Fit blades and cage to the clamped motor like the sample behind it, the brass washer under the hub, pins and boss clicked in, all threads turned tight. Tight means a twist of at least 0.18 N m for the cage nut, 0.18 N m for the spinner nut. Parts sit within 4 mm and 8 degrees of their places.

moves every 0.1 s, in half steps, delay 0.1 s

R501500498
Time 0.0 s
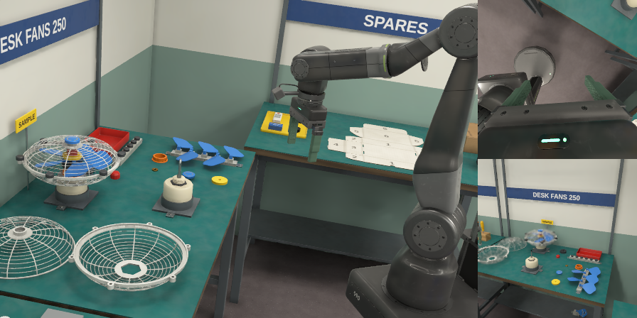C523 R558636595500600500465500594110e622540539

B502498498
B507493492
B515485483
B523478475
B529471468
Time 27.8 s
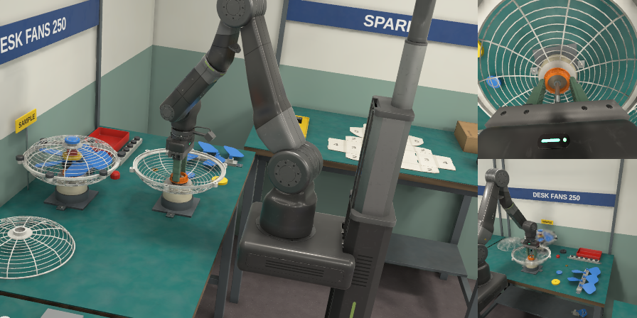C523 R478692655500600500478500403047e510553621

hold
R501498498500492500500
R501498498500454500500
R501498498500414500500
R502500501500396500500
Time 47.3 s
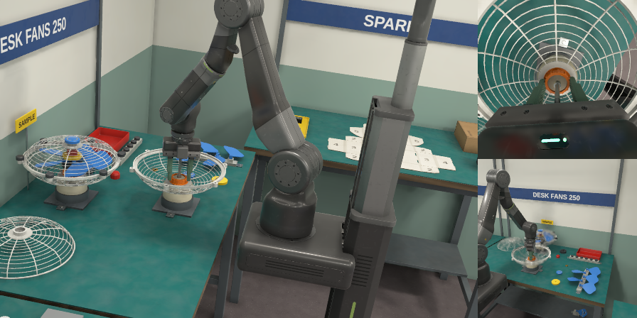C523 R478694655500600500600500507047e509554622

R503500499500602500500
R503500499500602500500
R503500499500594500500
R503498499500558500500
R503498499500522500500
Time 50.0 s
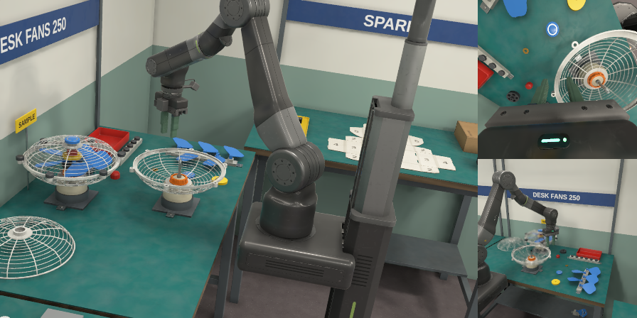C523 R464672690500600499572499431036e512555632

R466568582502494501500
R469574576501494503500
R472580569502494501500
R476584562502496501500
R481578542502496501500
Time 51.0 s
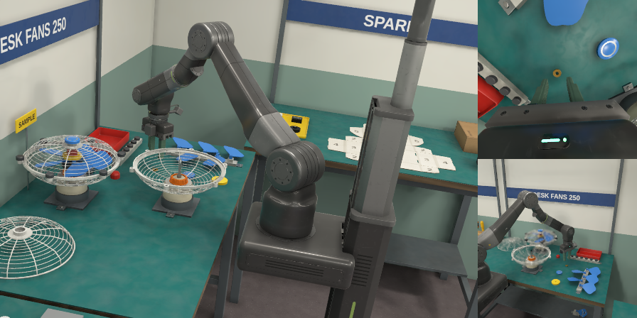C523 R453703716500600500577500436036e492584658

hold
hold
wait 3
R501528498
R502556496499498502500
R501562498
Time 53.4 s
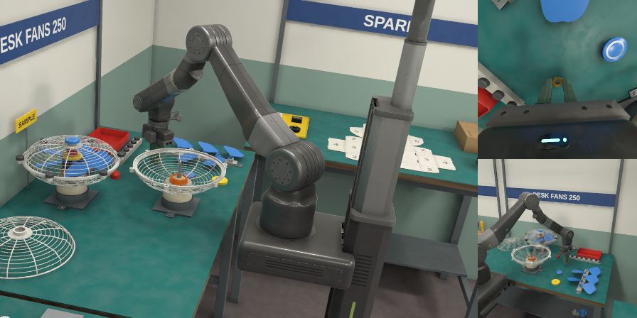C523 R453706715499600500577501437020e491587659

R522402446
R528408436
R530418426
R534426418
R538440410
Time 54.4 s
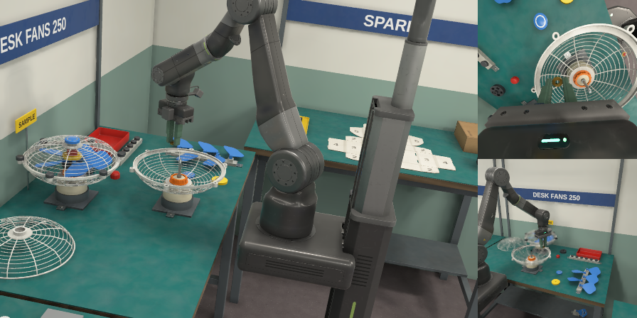C523 R471672672499600500577501437020e517551625

R537500411
R528502434
R515502465
R506502487
hold
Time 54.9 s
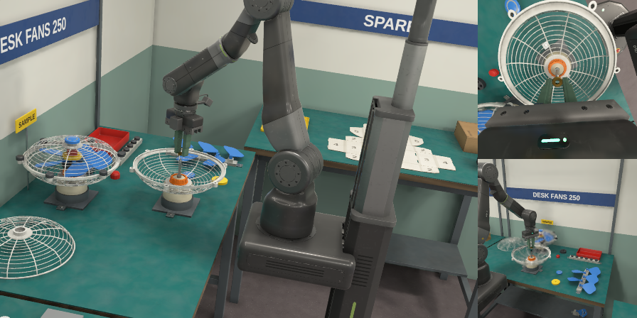C523 R478672655500600500577500437020e526546614

hold
R500498500
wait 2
R500510500
R498522499
R498524499501500498500
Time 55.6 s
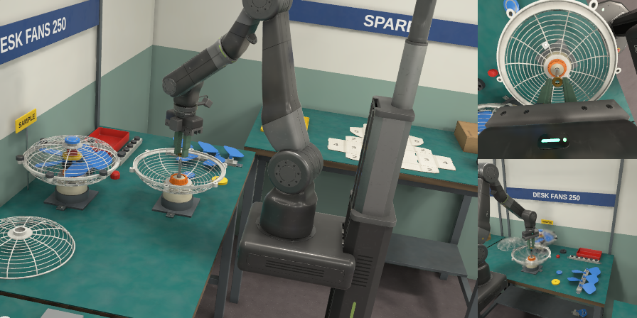C523 R478674655499600500577500437020e525546614

R500518500
R502510501
hold
hold
R501498498
R501504498
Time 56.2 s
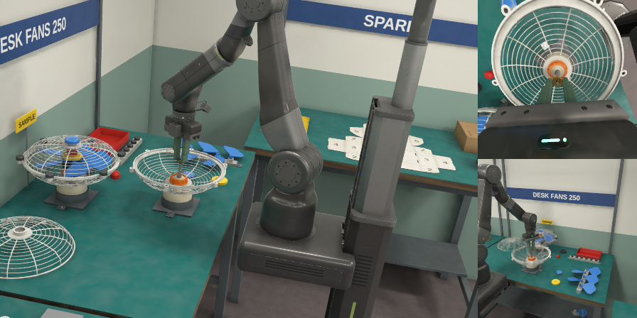C523 R478677655500600500577500437020e521547616

R501528498
R501554498
R500556500
R503544499
R503524499
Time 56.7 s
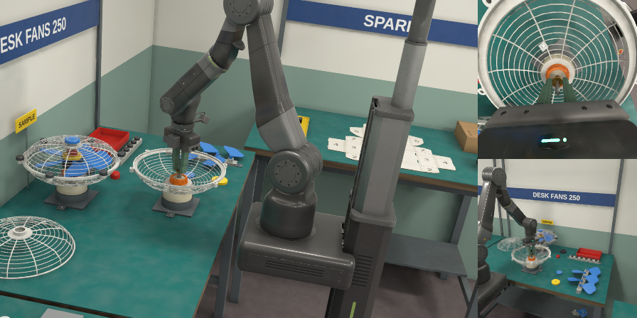C523 R478688655501600500577499437020e514551619

hold
hold
R500502500502500501510
R500502500502500501509
hold
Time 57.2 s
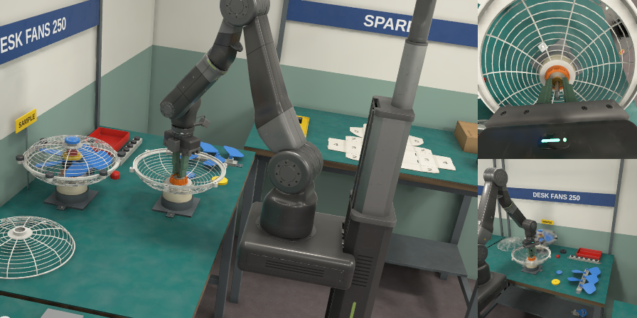C523 R478689655500600501577500437020e512552620

hold
hold
hold
hold
hold
R501468498
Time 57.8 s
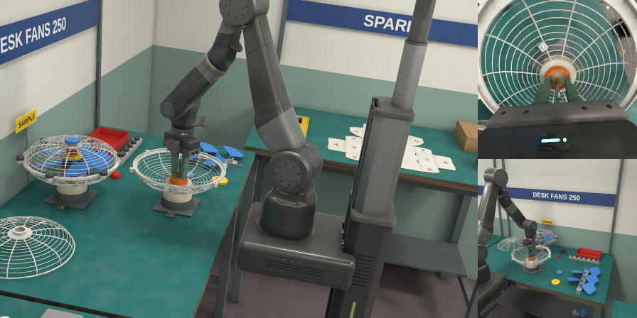C523 R478690655500600501577500437029e512552620

R501436498
R497412501499500502500
R488408507497500501500
R464428522497500501500
R439458537496500503500
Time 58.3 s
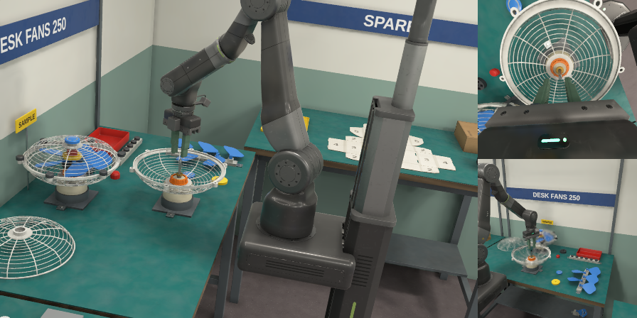C523 R475671656499600500577500437029e524546615

R421492548494500504500
R413516550494500504500
R413532550496500504500
R414538551496500504500
R415538549496500504500
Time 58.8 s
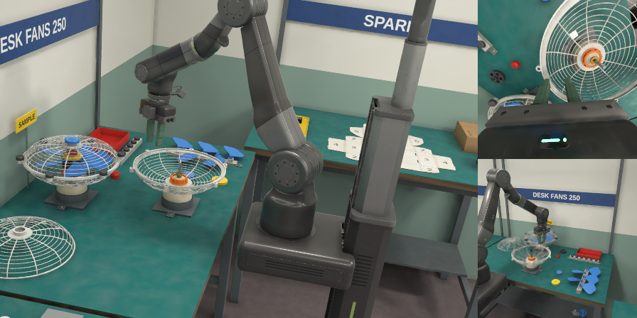C523 R453673669496600495577500437029e511553623

R415538549497500505500
R416538548496500507500
R415538549495500506500
R415538549496500504500
R415538549496500504500
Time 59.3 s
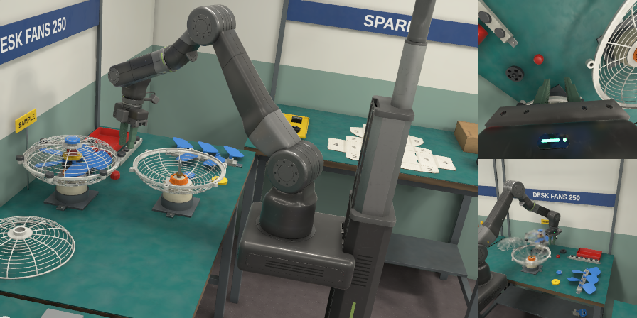C523 R430683683493599490578499437029e492570636

R416538548497500505500
R416538548497500505500
R416536548495500506500
R419536547495500506500
R433530540
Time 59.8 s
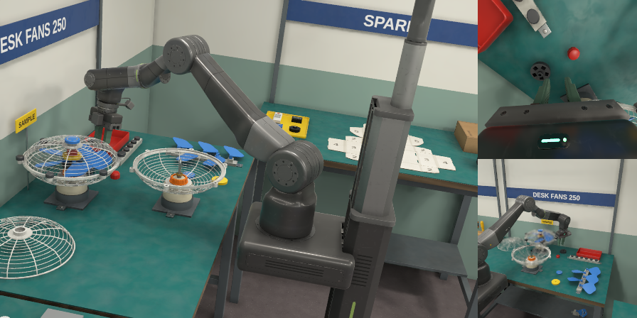C523 R407694697489598485578499437029e477594647

R449522531498500504500
R472508515
hold
hold
hold
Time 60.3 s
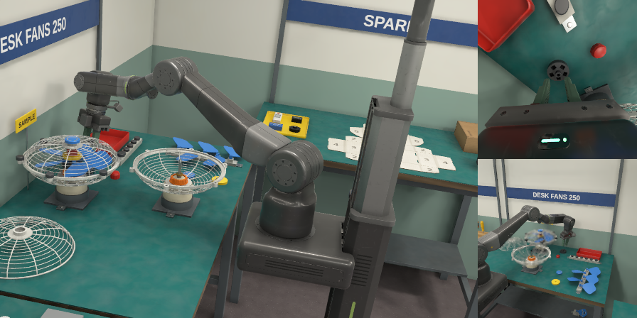C523 R397698703487598484578500437029e470611652

hold
hold
R499518493
R496536489
R495546487
R495542488
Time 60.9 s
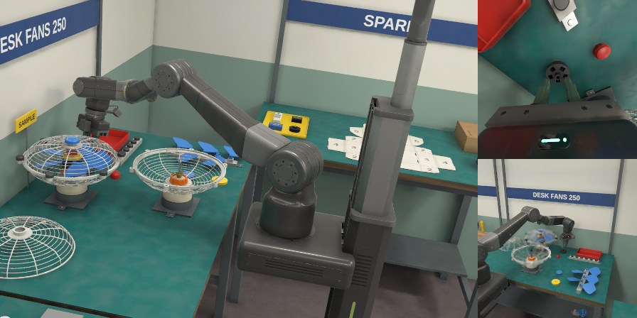C523 R397704701487598484578500437029e470613652

R495536491
R498524495
R500512496
hold
hold
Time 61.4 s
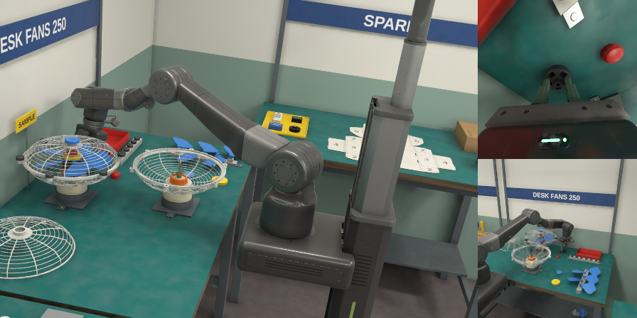C523 R396711700487598484578500437029e468618652

R503496499500500500471
hold
hold
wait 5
R502496496
hold
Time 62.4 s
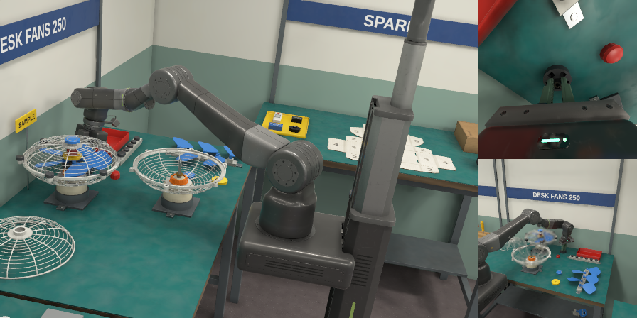C523 R396711700487598484578500437014e468618652

hold
hold
R509468500
R520434501
R539412493502502501500
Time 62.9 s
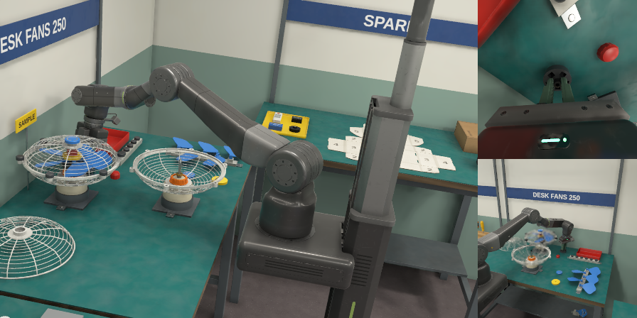C523 R397707700487598484578500437014e468616652

R556410481
R571414470500502500500
R579426461
R584438452498502499500
R587446447
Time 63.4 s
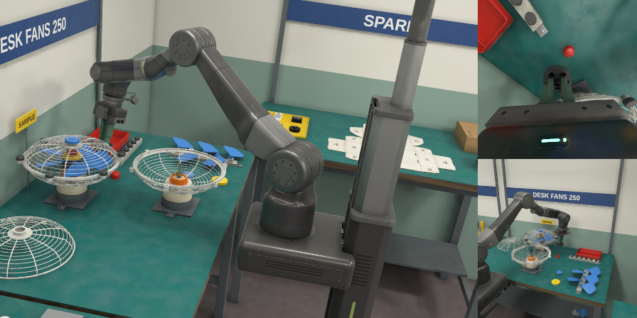C523 R414685693486598485577501436014e481588646

R589452446
R591454447501502498500
R592458445
R593462443500502500500
R593466443498502499500
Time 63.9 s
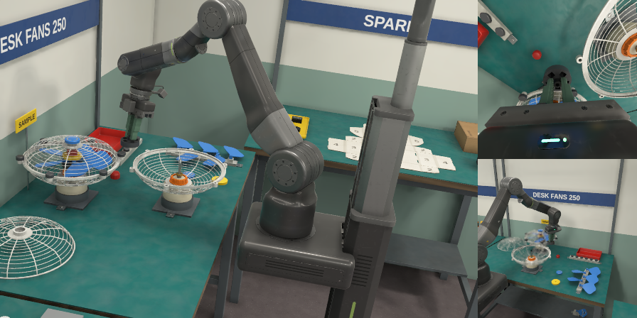C523 R438673679486598485575501434014e499565635

R595470444498502499500
R597474443
R597478443501502498500
R596482442
R593488443500502500500
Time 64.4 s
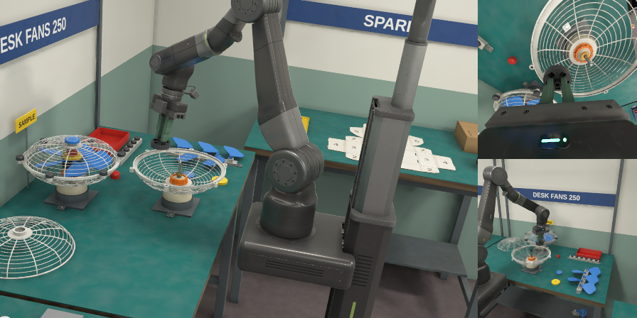C523 R463667664486598485574501433014e519550623

R576500451
R552510463498502499500
R525510481
hold
hold
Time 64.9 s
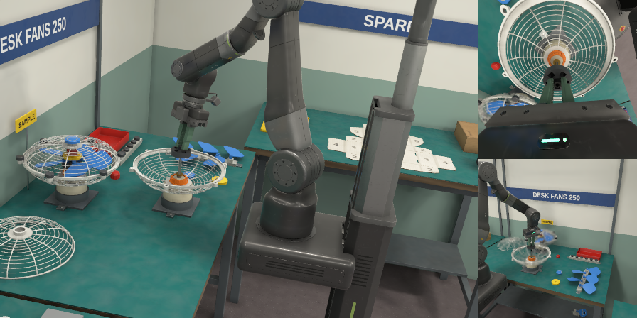C523 R478667655486598485573500432014e531544615

hold
R501498498
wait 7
R500500500
hold
hold
hold
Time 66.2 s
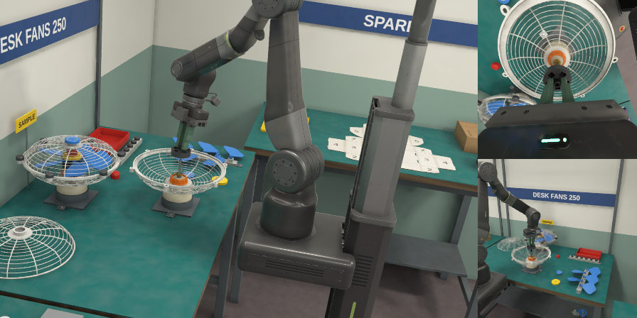C523 R478667655486598485573500432014e531544615

R501512498
R503524499502498501500
R502524501
R503518499
hold
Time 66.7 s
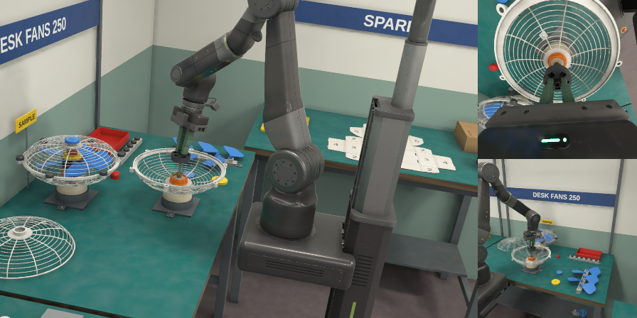C523 R478672655485598485574501432014e529545617

R501502498
hold
hold
R501526498
R501550498
R500554500
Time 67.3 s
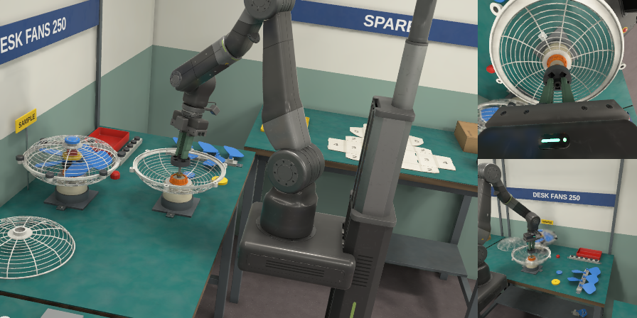C523 R478677655485598485574501432014e526546619

R500540500
R503520499
R503506499
hold
hold
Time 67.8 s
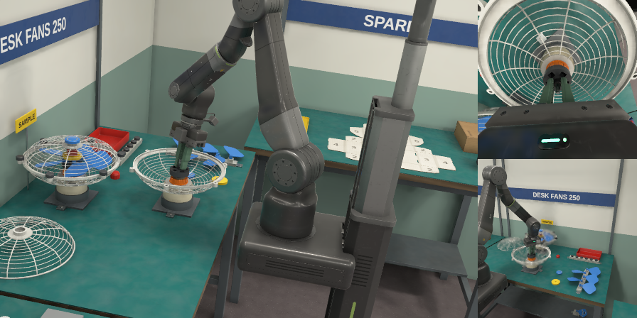C523 R478684655485598485574501432014e520549623

R501500498500500500511
hold
hold
hold
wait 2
R505474503
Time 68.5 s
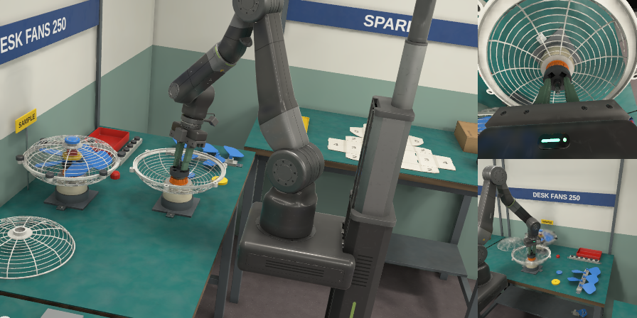C523 R478684655485598485574501432025e520549623

R509448509
R516440521503496499500
R523452538503492499500
R532474565503488499500
R541498585504484497497
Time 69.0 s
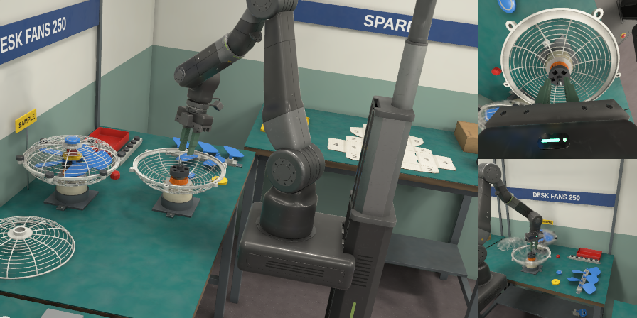C523 R482672662486598486576502436025e528546620

R541516594505484498500
R540524596505484498500
R541528594505484498500
R540532591506482496500
R540532591506482496500
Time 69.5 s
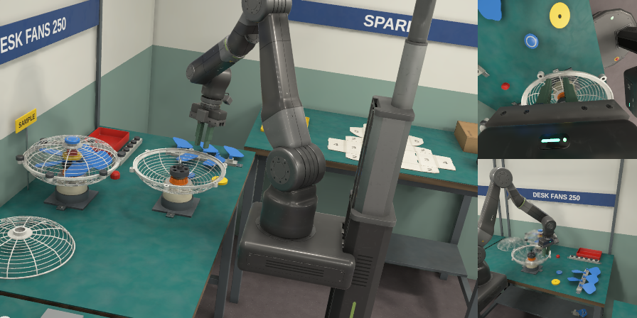C523 R493677688490599488585502448022e526551635

R540532591505484498500
R541530592505484498500
R541530589505484498500
R541530589505484498500
R540530591505484498500
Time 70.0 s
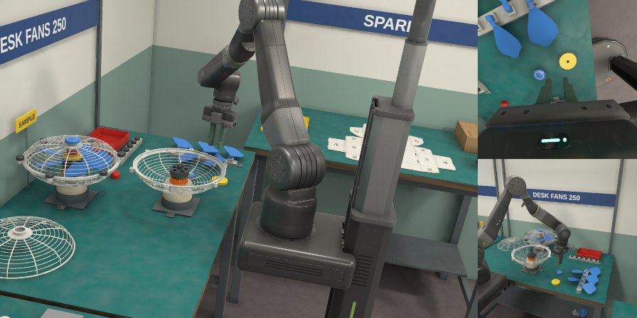C523 R504686713493599490593502462022e525561653

R540530591506484496500
R540530591504482496500
R540530591504482497500
R539530588505484498500
R533524572505488498500
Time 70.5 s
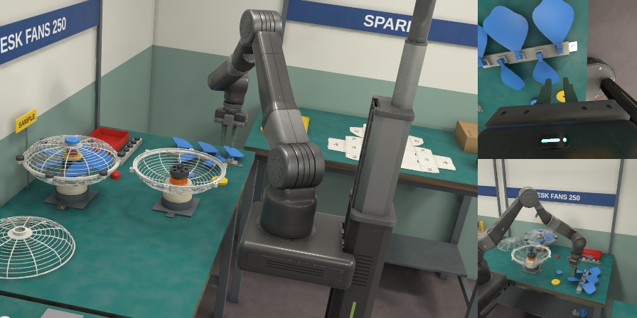C523 R514695738497600492598501478022e526574671

R524518554504490497500
R513508529
hold
R501498498
hold
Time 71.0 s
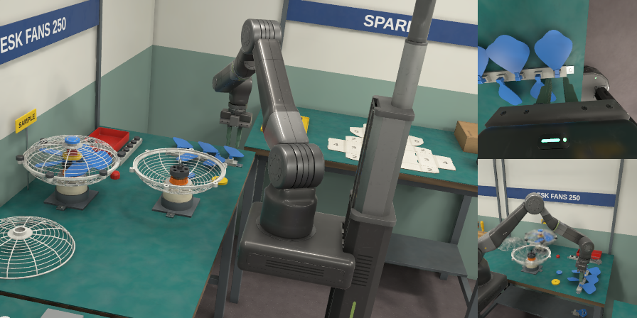C523 R519698748499600494599500484022e528582679

R501504498
R498526499
R498548499
R499550497
R500538496
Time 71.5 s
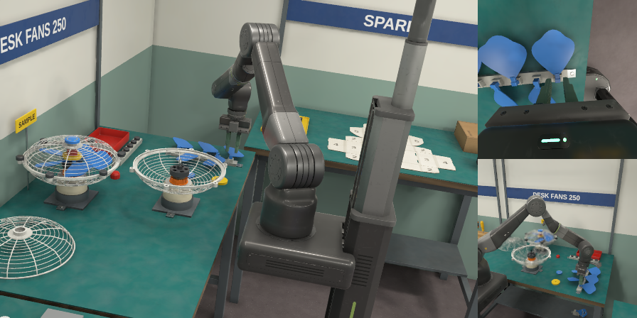C523 R518706748499600494599500484022e527585681

R500518496
R501506498
hold
R501498498500500500478
hold
hold
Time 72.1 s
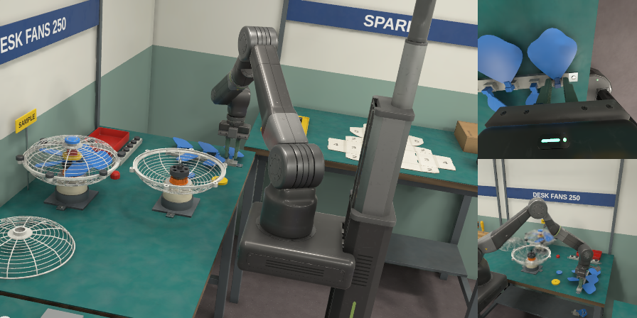C523 R518710748499600494599500484022e526588683

hold
hold
hold
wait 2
R500472500
R499446497500504500500
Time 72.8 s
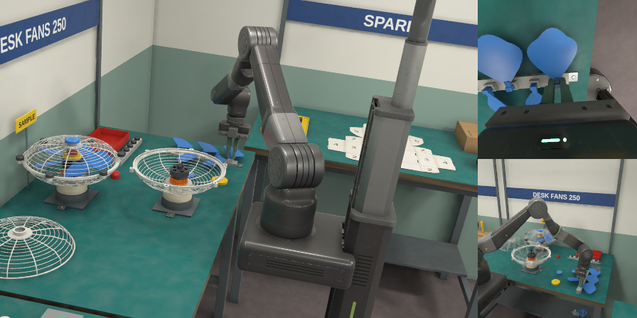C523 R518709748499600494599500484011e526588683

R495422484502510501500
R486412464500516500500
R477414442501524498500
R473428424501530498500
R469442413501532498500
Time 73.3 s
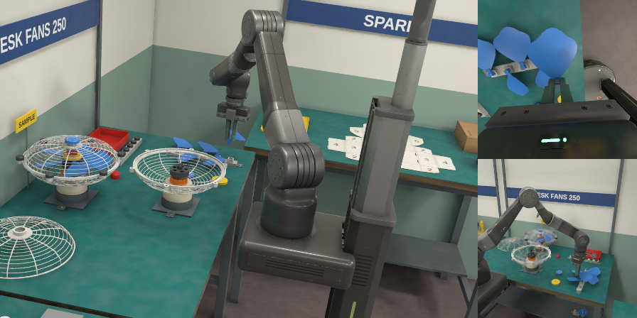C523 R515688739499600495595500469011e527574672

R468454408501534498500
R466462403501536498500
R465466400501538498500
R465470400501538498500
R464472402501536498500
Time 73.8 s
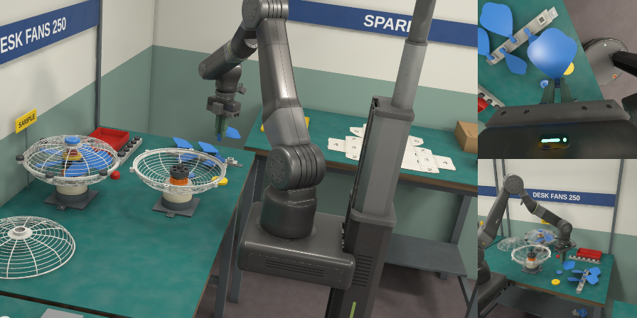C523 R505677714499600497579499439011e527559651

R464476402500536500500
R465480400500538500500
R465486400500538500500
R462488401501536498500
R463492399501536498500
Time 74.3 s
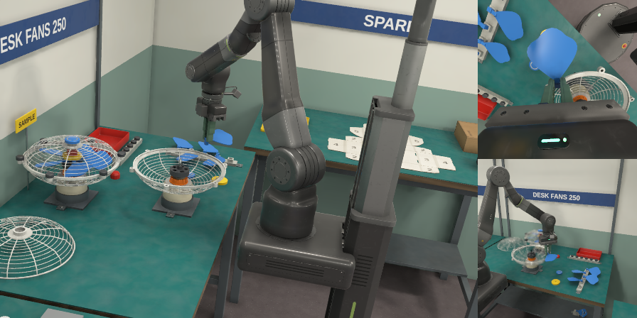C523 R495672687500600499554499416011e527550632

R463494399502538501500
R465498400502538501500
R466502403500536500500
R472512421500530500500
R479518443500522500500
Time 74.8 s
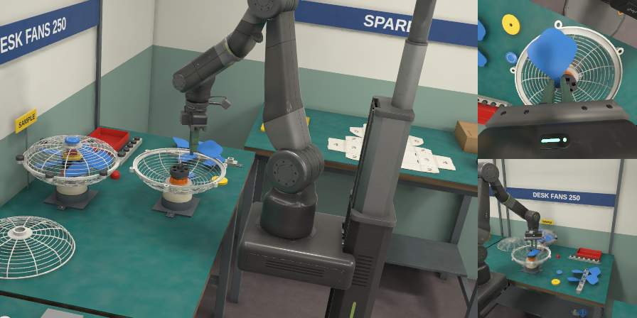C523 R485672661501600501523500403011e529545617

R490512471499512502500
hold
R500500500
R500500500
hold
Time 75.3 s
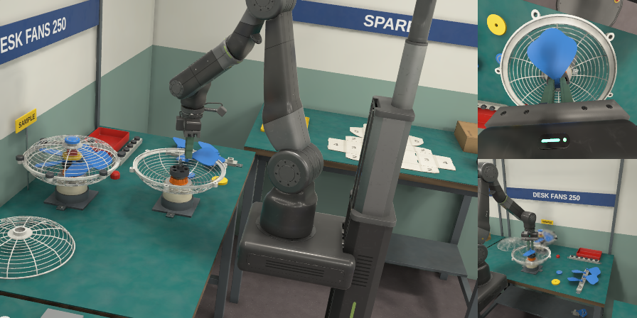C523 R483674656500600500516500401011e527545614

hold
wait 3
R503524499500502500500
R504546497
R503548499
R501536498
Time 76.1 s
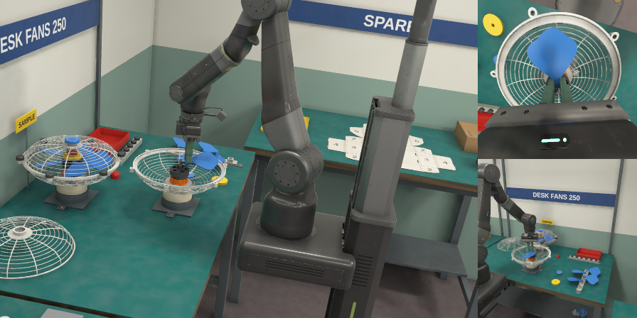C523 R484679656500600500515500401011e523547616

R501520498499500506500
R503506499498500513500
hold
hold
R501500498500500500500
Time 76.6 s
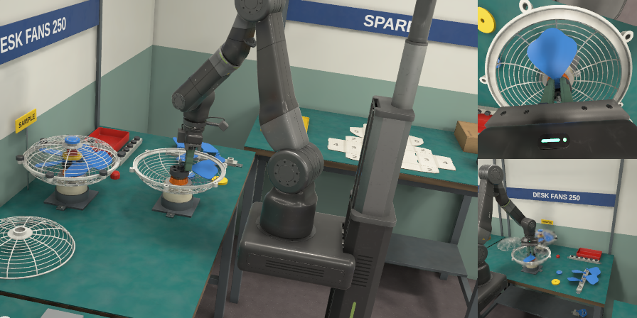C523 R484684656494600499515500401011e521548619

hold
R501500498500500500510
R501500498500500500506
hold
R500498500
R500498500
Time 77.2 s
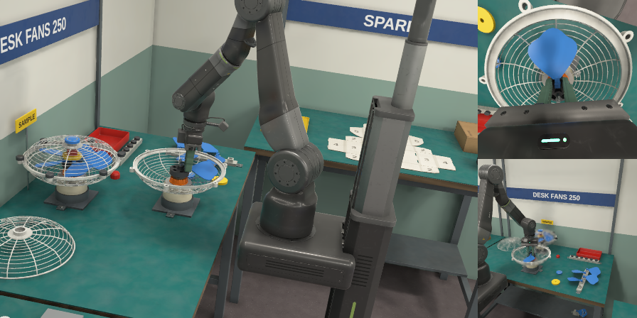C523 R484684656494600499515500401021e521548619

hold
hold
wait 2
R502472501500498500500
R503444508500494500500
R502436532500486500500
